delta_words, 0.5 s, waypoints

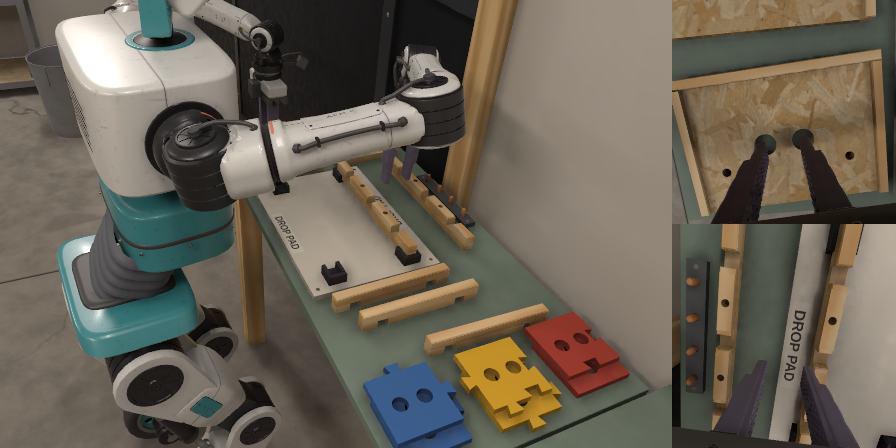R 162 620 1005, -4 100 9, -91 -1 -40, 39. L -134 674 1240, 0 100 0, 45 0 -89, 37. Base. Camera 707, 3 60 80, 100 -5 0

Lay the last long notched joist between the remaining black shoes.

R right 94 down 34 away 2 tipaway 9 tipleft 4 L right 0 B500500500
